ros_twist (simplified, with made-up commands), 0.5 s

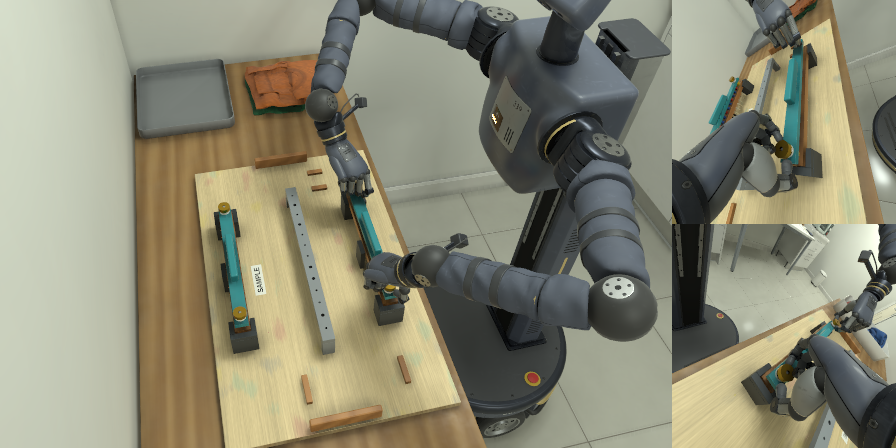R 424 -84 102, 0 1 -100, -42 91 1, 17, tips 17 25 106, 17 69 107, 6 44 74, -10 40 66, -21 39 60. L 429 213 101, 0 0 -100, -47 88 0, 17, tips 17 -24 106, 17 -70 108, 7 -44 74, -10 -40 66, -22 -40 59. Base. Camera 721 911 1143, -16 -65 -75, -97 23 1

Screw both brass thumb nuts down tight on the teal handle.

right_twist: {linear: {x: -0.004, y: 0.002, z: 0.001}, angular: {x: -0.01, y: -0.01, z: 1.23}}
right_gripper: {position: 0.017}
right_thumb: {thumb_x: 0.000, thumb_y: 0.000, thumb_z: 0.000}
right_index: {index_x: 0.000, index_y: 0.000, index_z: 0.000}
right_middle: {middle_x: 0.000, middle_y: 0.000, middle_z: 0.000}
right_ring: {ring_x: 0.000, ring_y: 0.000, ring_z: 0.000}
right_little: {little_x: 0.000, little_y: 0.000, little_z: 0.000}
left_twist: {linear: {x: -0.002, y: 0.003, z: 0.000}, angular: {x: 0.00, y: 0.00, z: 1.22}}
left_gripper: {position: 0.017}
left_thumb: {thumb_x: 0.000, thumb_y: 0.000, thumb_z: 0.000}
left_index: {index_x: 0.000, index_y: 0.000, index_z: 0.000}
left_middle: {middle_x: 0.000, middle_y: 0.000, middle_z: 0.000}
left_ring: {ring_x: 0.000, ring_y: 0.000, ring_z: 0.000}
left_little: {little_x: 0.000, little_y: 0.000, little_z: 0.000}
cmd_vel: {linear: {x: 0.000, y: 0.000}, angular: {z: 0.000}}
